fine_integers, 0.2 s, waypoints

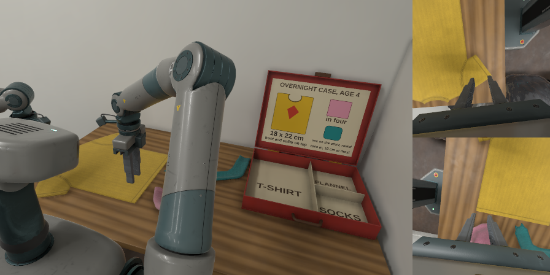R 467 66 106, 0 -1 -100, 100 7 0, 34. L 391 379 100, 0 0 -100, -100 -7 0, 38. Base. Camera -151 -340 651, 85 22 -48, 29 -96 6
46741,6575,10584,21368,23023,-101,3443,39089,37924,9972,22999,-21338,-11,3842,0,0,0

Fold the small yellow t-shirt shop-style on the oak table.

46766,7435,4654,21781,22671,-78,3443,38259,38653,4599,22639,-21722,-5,3842,-67,35,8
